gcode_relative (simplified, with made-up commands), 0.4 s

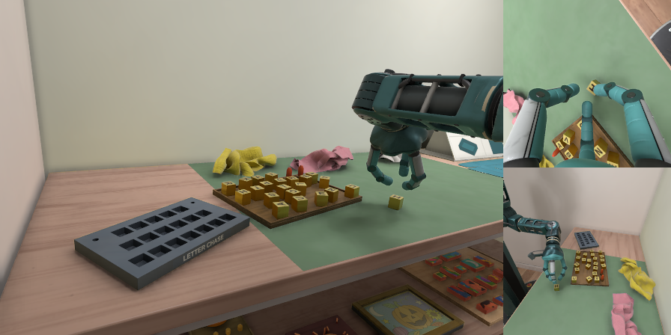R 303 -262 70, 0 -51 -86, 0 86 -51, 26, tips 0 -23 152, 18 11 151, -18 10 152. Camera 109 419 248, 64 -72 -26, -73 -68 6

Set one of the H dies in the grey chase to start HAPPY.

G91 G1 X0.7 Y-8.3 Z-10.5 A15.8 B-0.1 C-0.1 S32.1
